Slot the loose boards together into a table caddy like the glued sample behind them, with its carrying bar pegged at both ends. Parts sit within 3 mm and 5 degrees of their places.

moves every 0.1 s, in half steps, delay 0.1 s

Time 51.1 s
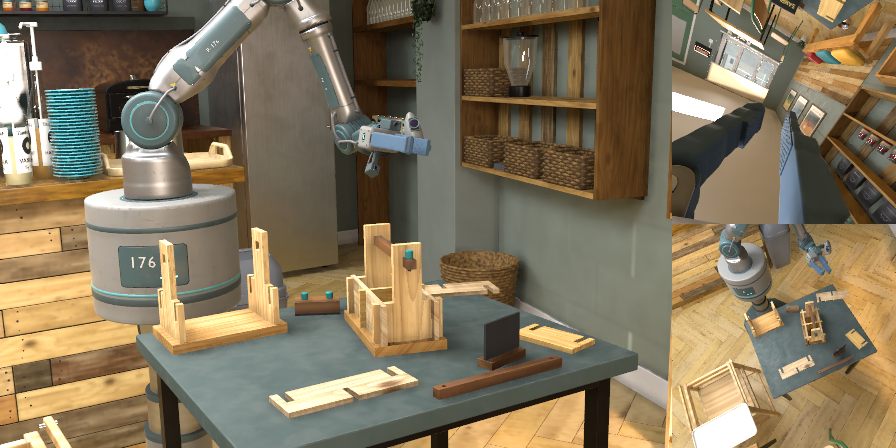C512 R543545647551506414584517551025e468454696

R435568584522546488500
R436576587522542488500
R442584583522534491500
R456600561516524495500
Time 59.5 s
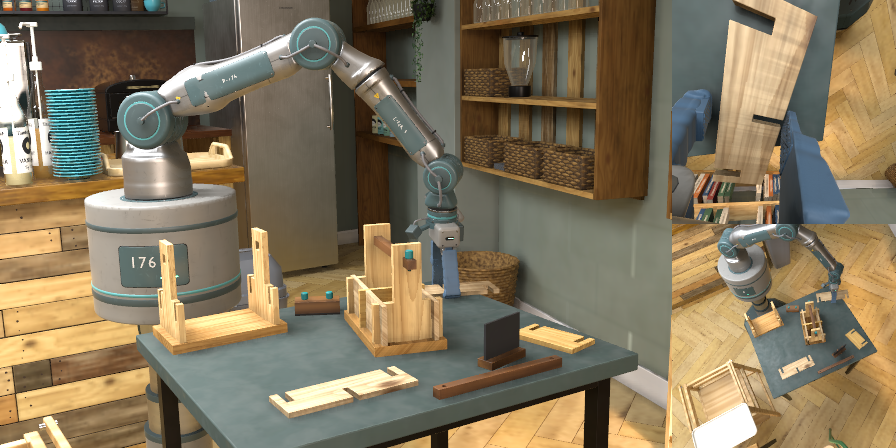C512 R553623669498599513484487598076e490489672

hold
hold
hold
hold
R497494505
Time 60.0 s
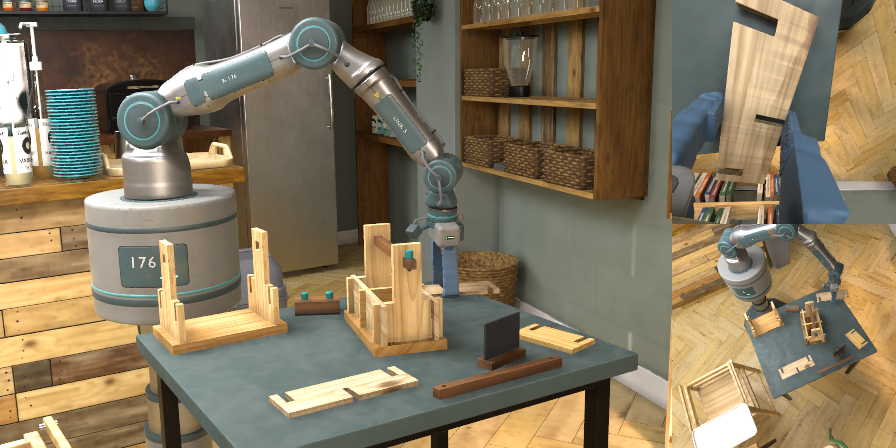C512 R553623668498599512484488598069e490489672

R498482504
R500464496499500497500
R501450485495502493500
R506448470489504486500
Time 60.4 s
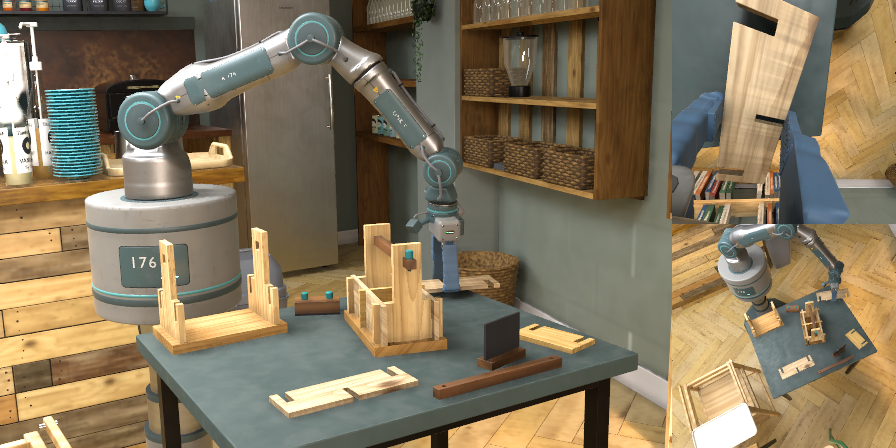C512 R553619668499599512483488598069e489486672

R512450454486506479500
R516448445482506473500
R518444442481506470500
R519438445480504468500
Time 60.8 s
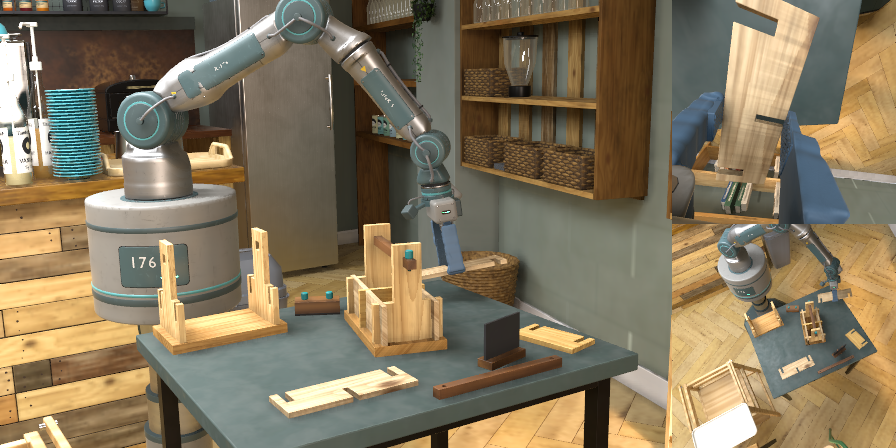C512 R556608658516599502486500599069e483476671

R522436448483504467500
R523438455484504465500
R521446459486504466500
R517462466488500465500
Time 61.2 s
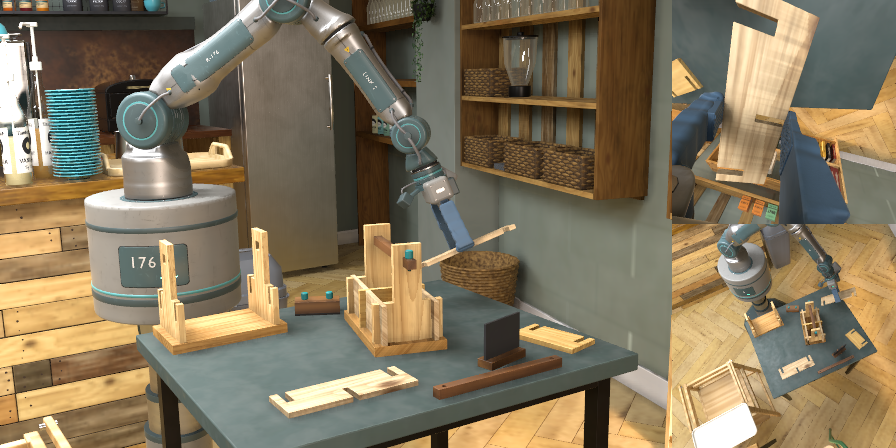C512 R561596647539592490491515598069e476465669

R509480473489498463500
R499500479492498462500
R491510487497498462500
R487510498501496462500
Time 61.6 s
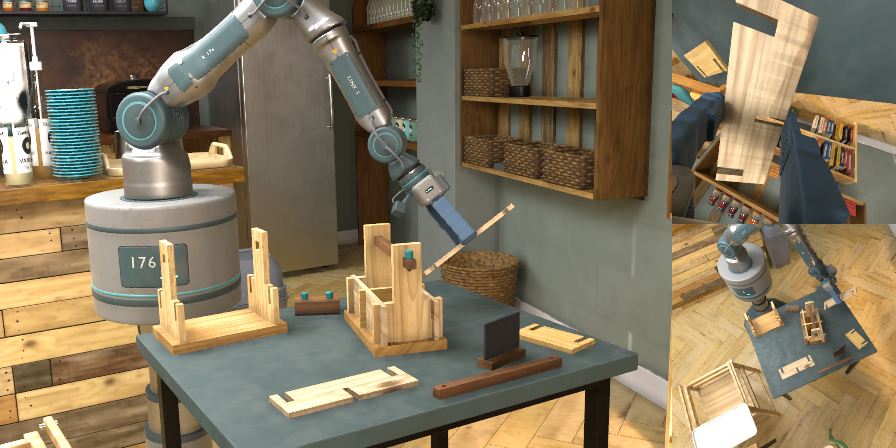C512 R563594641561578485495523597069e473463667

R488502505501494462500
R487492512504494462500
R485486517505494462500
R481480520507496463500
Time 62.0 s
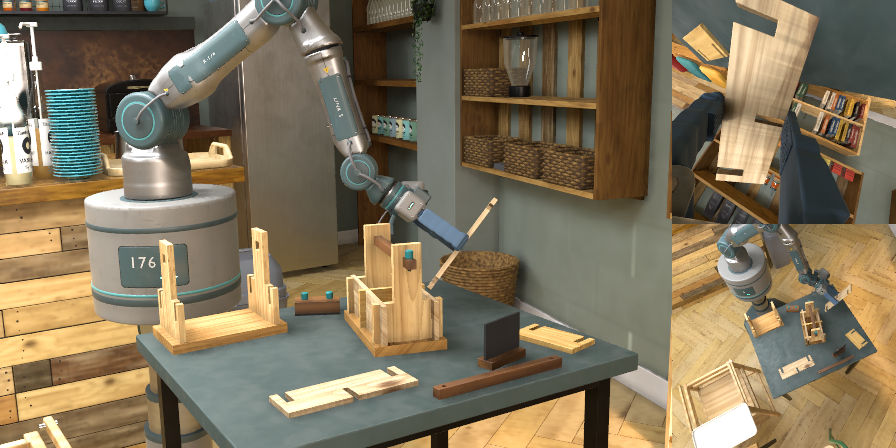C512 R561594642580559489497522598069e475467662

R478480521507496463500
R473482522510494462500
R469484522512494463500
R466488523513494462500
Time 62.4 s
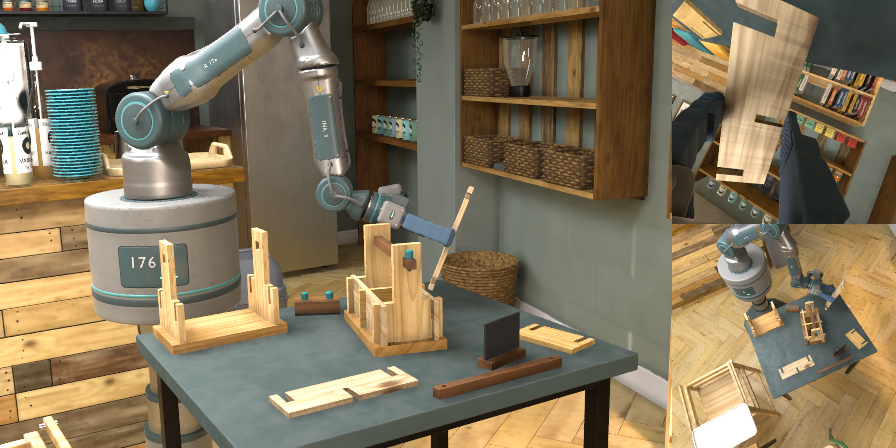C512 R556591647593537495499516599069e478472658

R463494524514494462500
R457502523514496464500
R456508520514496467500
R461518516513496471500
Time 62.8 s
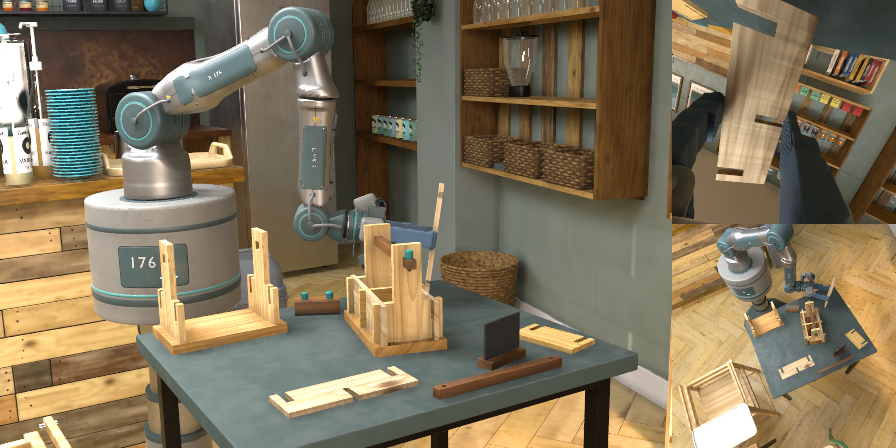C512 R548590651599513500499506600069e482485652

R470524512511498479500
R483524507506500487500
R494518504
R496512503
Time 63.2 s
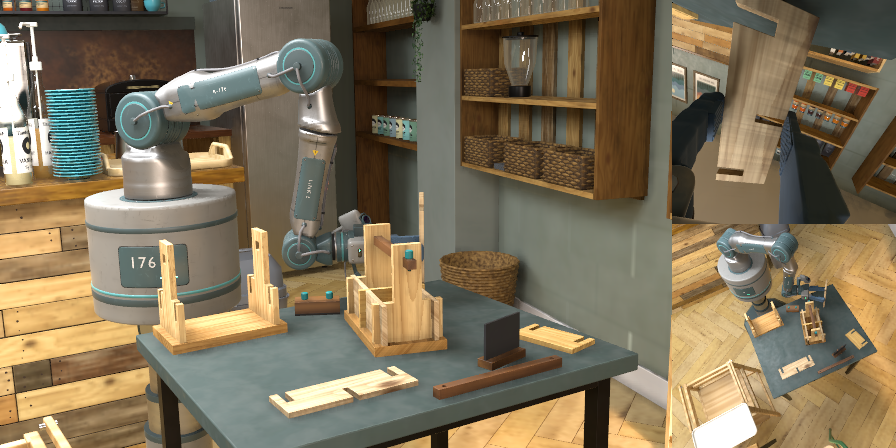C512 R543595653600500502498499600069e487500649

R497506501
hold
hold
R500502500
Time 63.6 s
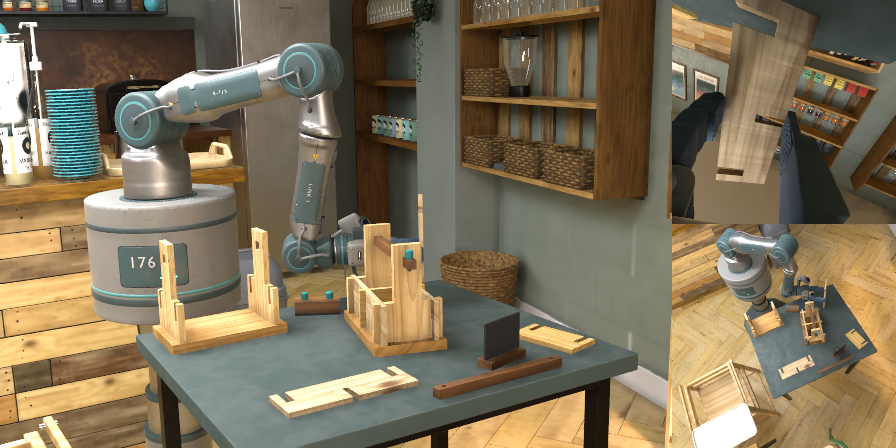C512 R543596653600499502498501600069e487502648

R500500500501500503513
hold
R497498501
hold
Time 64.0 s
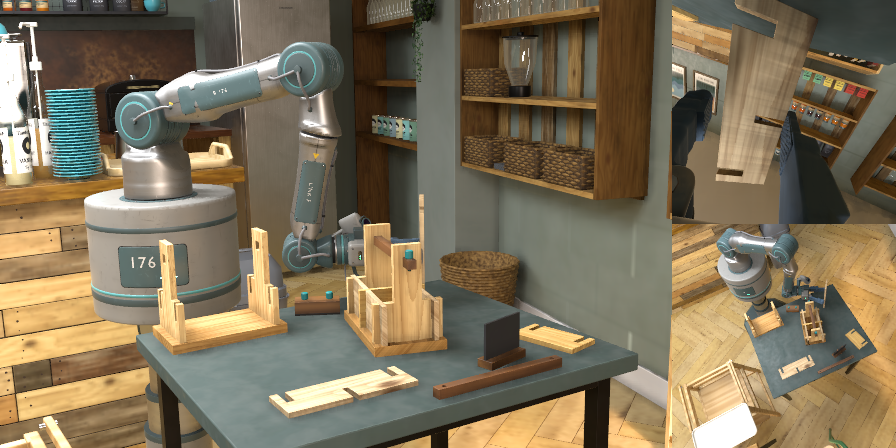C512 R543596653600500502498500600082e487502648

hold
R499498506
R498498508
R489496508
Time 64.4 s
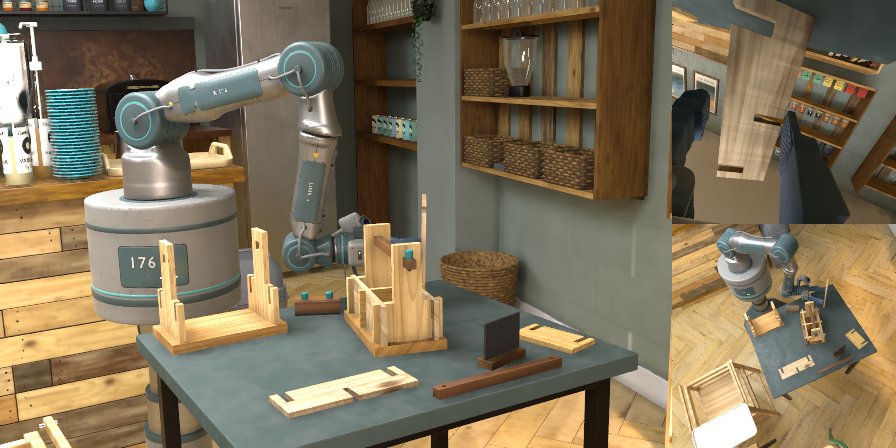C512 R543596654600500502498500600082e487501649

R480496504
R477496502
R474498503500500500479
R463498502500502500500
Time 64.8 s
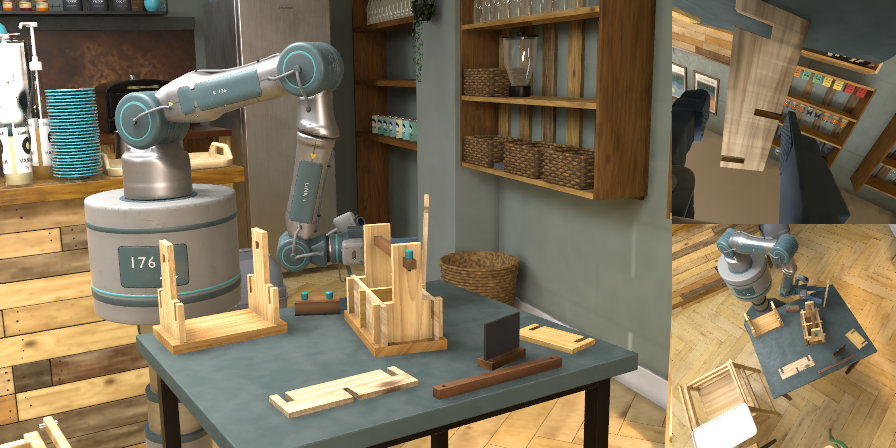C512 R539596654600501502498500600082e487502648

R454498502502508501460
R461498503504518502463
R473498509504526502483
R483496512504532502500
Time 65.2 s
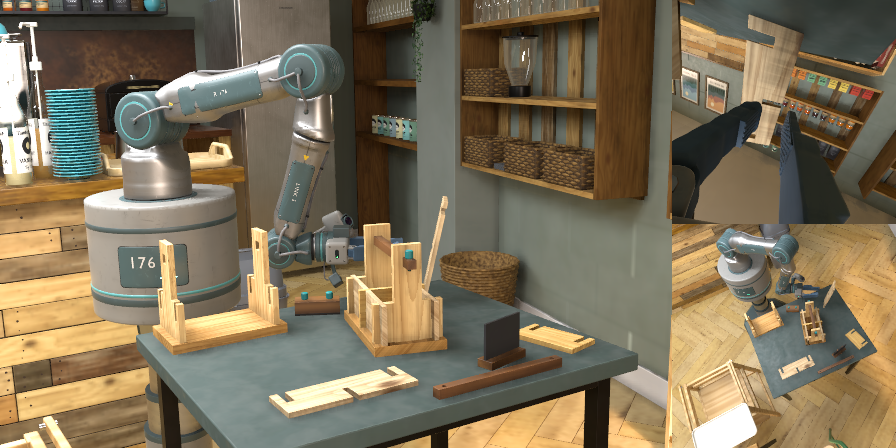C512 R531596654600502493507498600026e487503649

R487496513504536502500
R490494515503540504500
R493494519503540504500
R496492521505540503500
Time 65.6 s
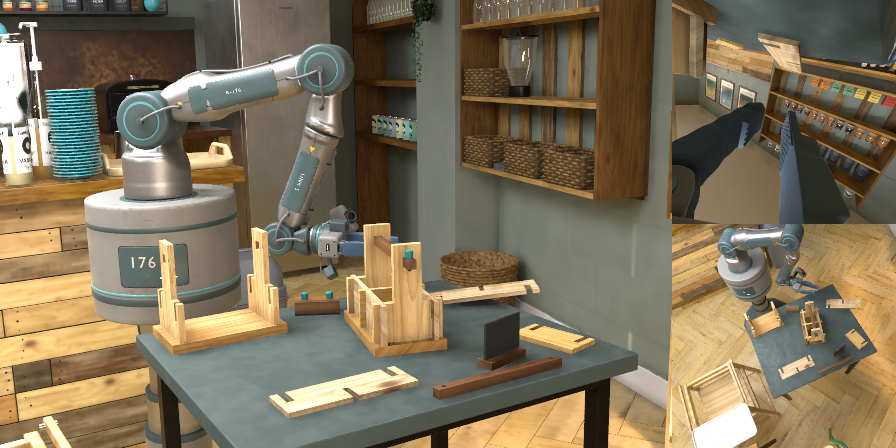C512 R529596657595505469531497595026e494502670

R499494520505540503500
R504492520505540503500
R505494521504540504500
R510494521504540504500
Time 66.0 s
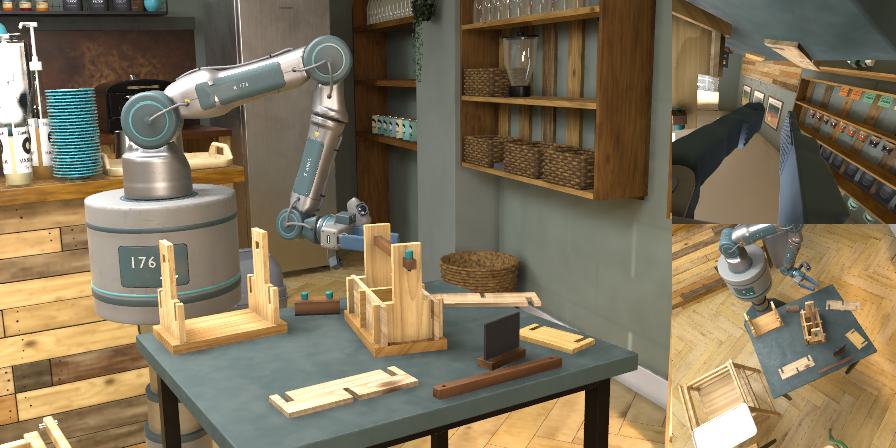C512 R530595660583509445556495583026e494497696

R512494520504540504500
R517494515505540503500
R518496513507540504500
R521496511507540504500
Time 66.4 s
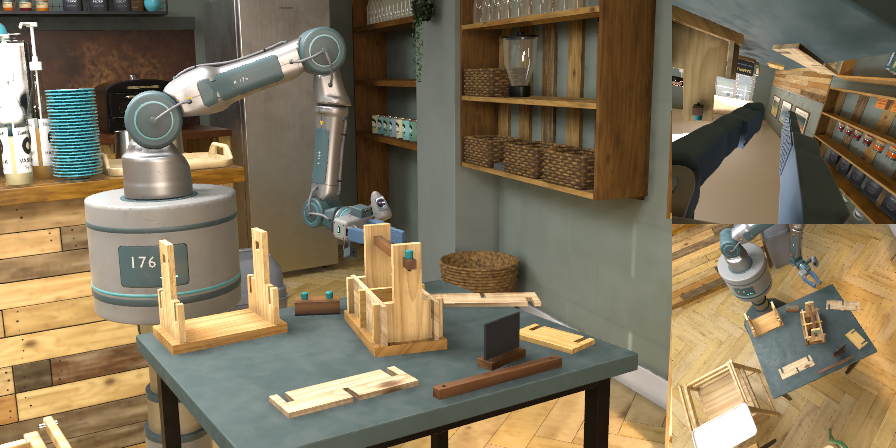C512 R533594664564512424577495564026e489492712

R523496507506538505500
R524498501504536504500
R522498496504536504500
R521500493504538504500
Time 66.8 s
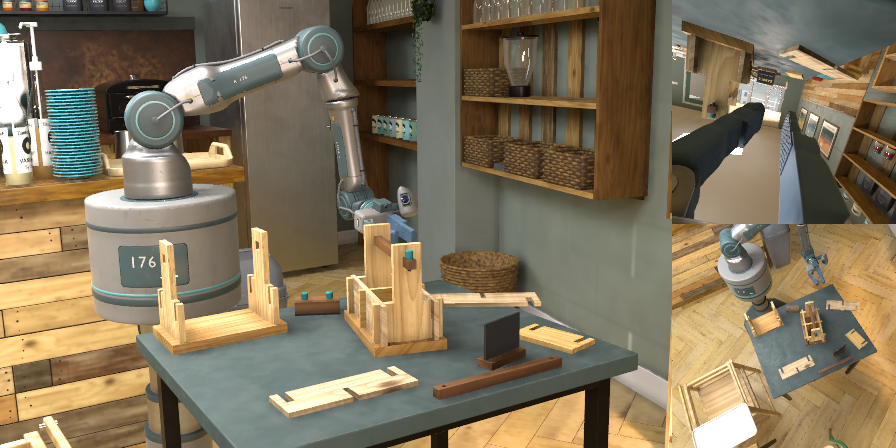C512 R538594665540517410591496540026e488491717

R520498492505538503500
R517500488505536503500
R514500485504536504500
R511502483504534504500
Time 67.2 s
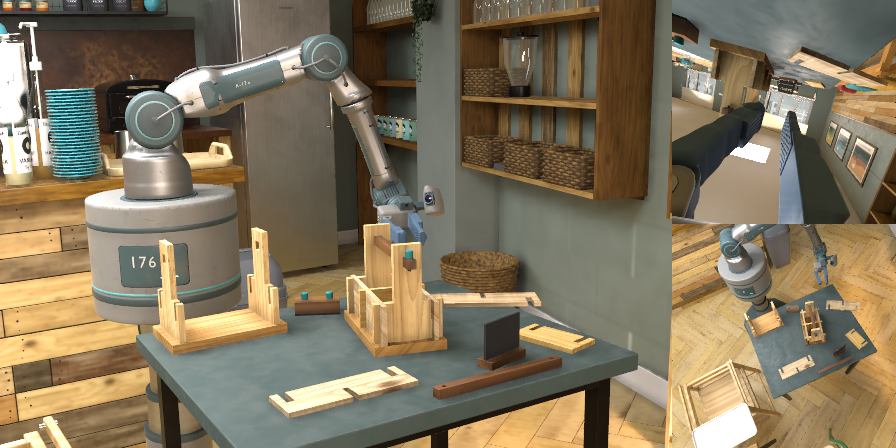C512 R542594663514521403599497513026e490496715

R509502482505532503500
R505502482504524502500
R500502482502516501500
R496502485
